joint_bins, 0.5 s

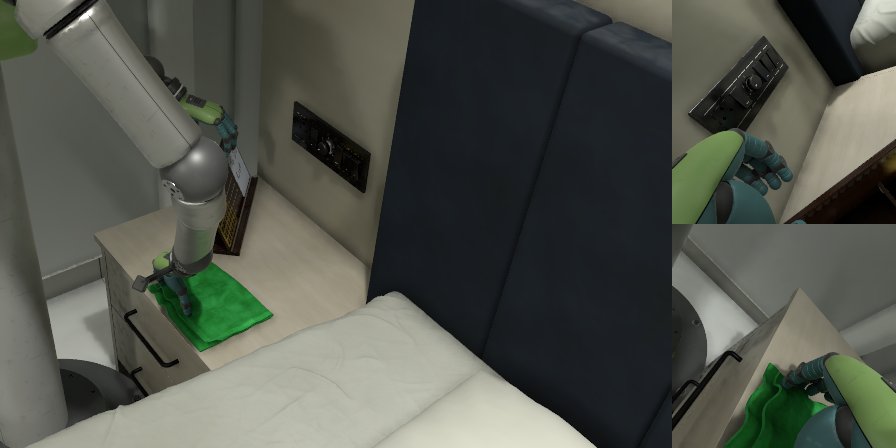R joints 28 31 -104 60 2 10 16, 290 -141 481, 17 1 -99, 3 100 2, 95, tips 20 -9 123, 21 96 127, 4 105 125, -12 106 122, -27 100 104. L joints 30 28 -70 70 60 -11 -19, 517 55 641, 17 -20 -97, -64 72 -26, 38, tips 15 -20 125, 21 -73 125, 4 -73 125, -12 -74 122, -28 -75 110. Camera -281 -1161 1577, 56 56 -61, 76 -65 9

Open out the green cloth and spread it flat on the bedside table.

128 128 128 128 128 128 128 242 127 129 128 129 129 127 128 128 128 128 128 128 128 128 128 128 128 128 128 128 128 128 100 128 128 128 128 128 128 128 128 128 128 128 128 128 128 128
